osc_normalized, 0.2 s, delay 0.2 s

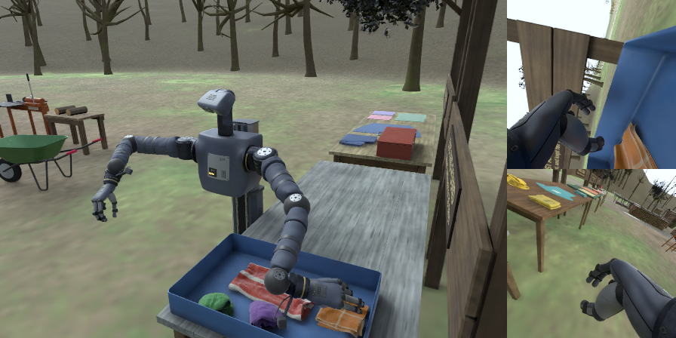R 516 -284 962, 8 26 -96, 100 1 9, 34, tips 15 22 124, 24 71 125, 6 71 125, -10 40 66, -22 39 60. L 479 718 912, -64 43 -64, -15 -88 -45, 52, tips 15 -13 124, 24 -80 125, 6 -80 126, -10 -40 66, -21 -39 59. Base. Camera 1266 896 1616, -80 -49 -34, -52 86 -2

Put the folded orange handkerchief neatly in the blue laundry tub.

[0.000, 0.000, 0.000, 0.000, 0.000, 0.000, 0.28, 0.000, 0.000, 0.000, 0.000, 0.000, 0.000, 0.000, 0.000, 0.000, 0.000, 0.000, 0.000, 0.000, 0.000, 0.000, -0.038, 0.050, 0.008, 0.125, 0.091, -0.037, -0.08, 0.000, 0.000, 0.000, 0.000, 0.000, 0.000, 0.000, 0.000, 0.000, 0.000, 0.000, 0.000, 0.000, 0.000, 0.000, 0.000, 0.000, 0.000]
